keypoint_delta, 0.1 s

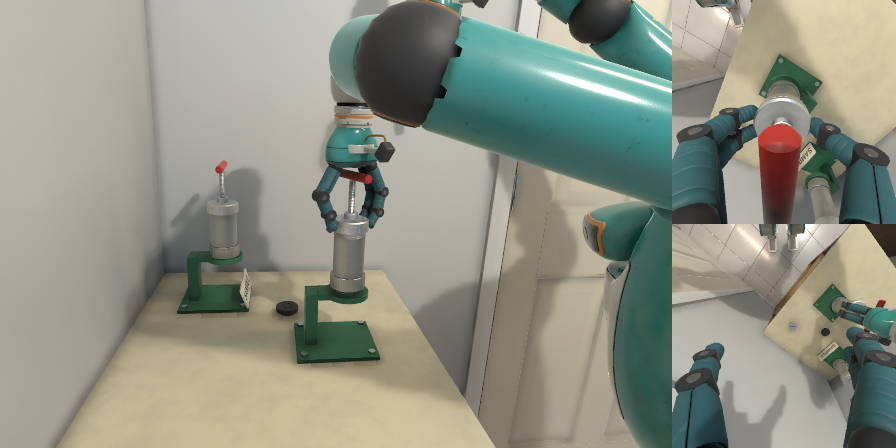R 179 -57 813, 0 100 0, -63 0 -77, 126, tips 0 -75 146, 12 74 147, -12 74 147. L 28 179 661, 1 100 1, -81 1 -58, 51, tips 0 34 145, 12 -35 146, -12 -34 146. Base. Camera 400, 1 27 96, 100 -4 0

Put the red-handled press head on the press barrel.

R500500499 L503501499500499534496501467t500482495i500516497m500514497 B500500500
